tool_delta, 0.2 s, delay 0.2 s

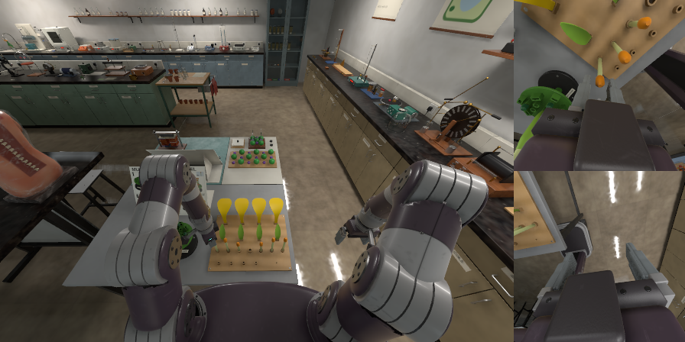R 373 674 293, 0 100 0, 100 0 0, 94. L -206 767 332, 0 100 0, 51 -1 -86, 33. Base. Camera 903, 0 70 71, 100 0 0

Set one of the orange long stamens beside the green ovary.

R500500500 L500500508500500500500
